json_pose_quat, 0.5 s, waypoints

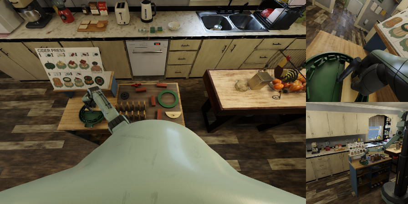R 536 526 889, -5 1 -100, 37 93 -1, 6, tips 19 43 149, 31 68 151, 8 67 150, -14 52 68. Base. Camera 97 3 1743, 50 1 -87, 3 -100 0
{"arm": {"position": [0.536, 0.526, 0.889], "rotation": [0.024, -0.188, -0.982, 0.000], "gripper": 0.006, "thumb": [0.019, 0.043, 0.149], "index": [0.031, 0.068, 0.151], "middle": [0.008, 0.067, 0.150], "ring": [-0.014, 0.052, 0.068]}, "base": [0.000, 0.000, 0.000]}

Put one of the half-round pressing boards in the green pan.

{"arm": {"position": [0.536, 0.526, 0.890], "rotation": [0.023, -0.188, -0.982, -0.001], "gripper": 0.009, "thumb": [0.020, 0.041, 0.149], "index": [0.031, 0.069, 0.151], "middle": [0.008, 0.068, 0.150]}}
